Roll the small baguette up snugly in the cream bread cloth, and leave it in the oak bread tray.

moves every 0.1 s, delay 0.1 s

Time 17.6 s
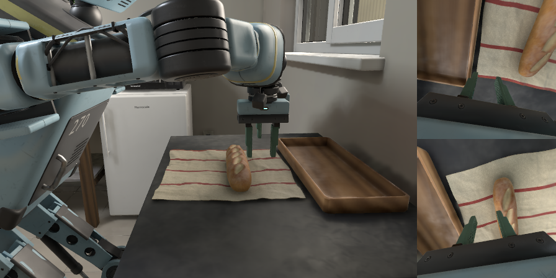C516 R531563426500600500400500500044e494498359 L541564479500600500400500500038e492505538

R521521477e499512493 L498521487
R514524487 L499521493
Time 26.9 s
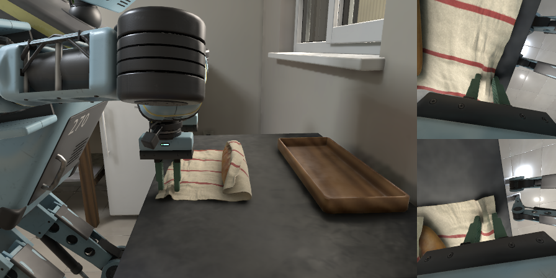C516 R476577415500600500400500500024e487503341 L477576472500600499400500501026e487510548

R505505499500500499493 L506504501501500500493
R506505499 L506504500
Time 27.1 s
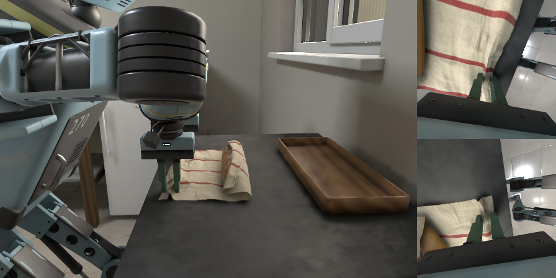C516 R477577415499600500400499500017e487503341 L477576472500600499400500500019e487510548

R505504499500500500496 L506503500500500500496
R505504499 L506503501
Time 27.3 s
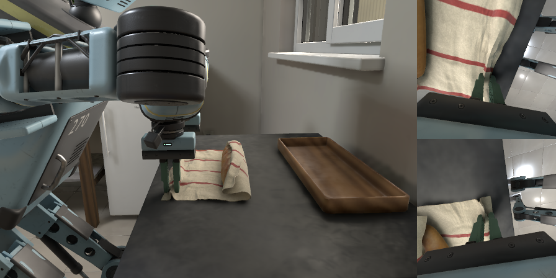C516 R477577415500600500400500500011e487503341 L478576472500600500400500500012e487510548

R505504499500500500497 L505503501500500500497
R505503499 L505503500
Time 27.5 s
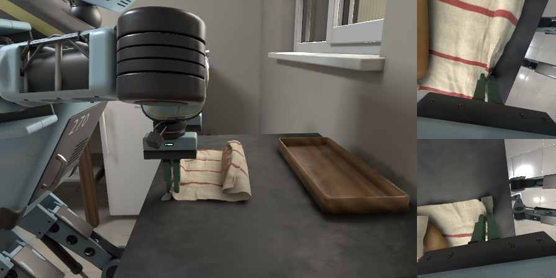C516 R478577415500600500400500500006e487503340 L479576472500600500400500500007e487510548

R504503500 L505503500
R504503500
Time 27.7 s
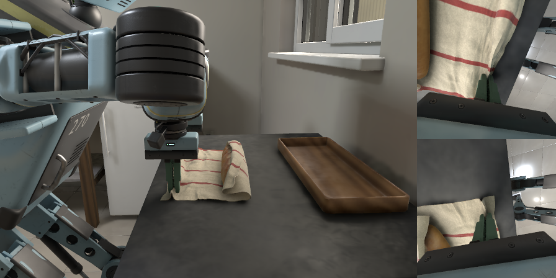C516 R479577415499600501400499500002e487503340 L480576472499600500400499500002e487510548

R503503500499500499497 L503503501500500499497
hold
